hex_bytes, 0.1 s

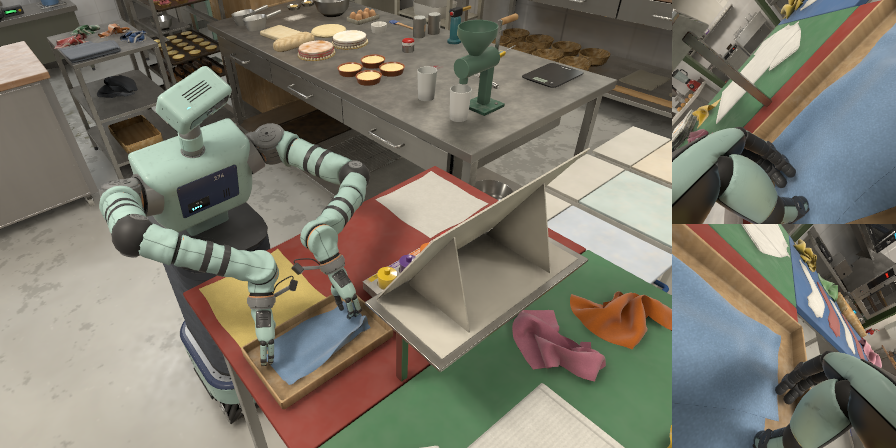R -231 969 743, -12 99 -3, 10 -2 -99, 39, tips 12 13 105, 18 65 106, 3 65 106. L -44 962 854, 0 100 -1, -65 1 76, 20, tips 13 -23 104, 18 -56 105, 3 -55 105. Base. Camera 1828, -4 62 78, 100 7 0

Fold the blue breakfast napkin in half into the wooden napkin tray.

7FE804816800800800844800800800800800800800800800800800800800800800BEC800800800800800800800800800800800800
